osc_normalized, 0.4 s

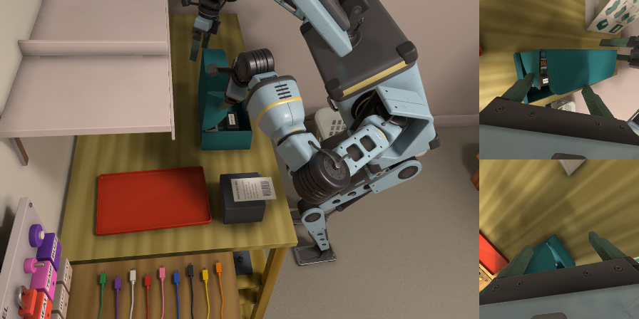R 554 -183 166, 21 14 -97, -38 -90 -21, 110. L 494 78 212, 20 -56 -80, -31 -81 49, 94. Base. Camera 647 980 936, -16 -65 -74, -99 14 9

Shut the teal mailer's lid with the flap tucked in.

[0.000, 0.528, 0.066, 0.011, 0.004, -0.018, -1.00, 0.000, 0.000, 0.000, 0.000, 0.000, 0.000, -0.71, 0.000, 0.000, 0.000]
